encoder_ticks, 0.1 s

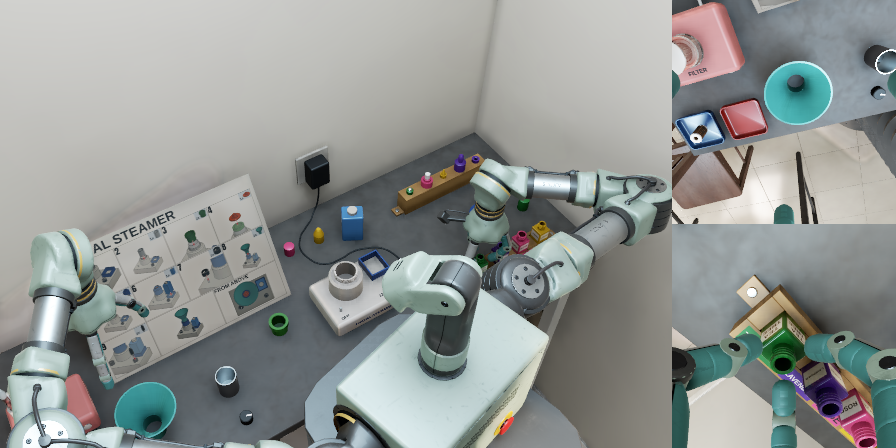R joints 114 104 -124 137 -135 107 -95, 234 -448 79, -1 -1 -100, 8 -100 1, 34, tips 0 -25 146, 21 13 146, -21 12 146. L joints 111 46 -96 91 -118 123 -88, 515 286 284, 0 0 -100, 0 -100 0, 142, tips 0 82 147, 71 -41 147, -71 -41 147. Torso joints 402. Base. Camera -239 459 1378, 45 -45 -77, -72 -70 -2
3351,3236,643,3602,508,3266,971,34,0,-25,146,21,13,146,-21,12,146,3307,2574,960,3081,703,3447,1051,142,0,82,147,71,-41,147,-71,-41,147,402,0,0,2048

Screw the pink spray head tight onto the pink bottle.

3356,3210,705,3569,541,3310,924,39,0,-28,146,23,14,146,-23,13,146,3307,2574,960,3081,703,3447,1051,142,0,82,147,71,-41,147,-71,-41,147,402,0,0,2048
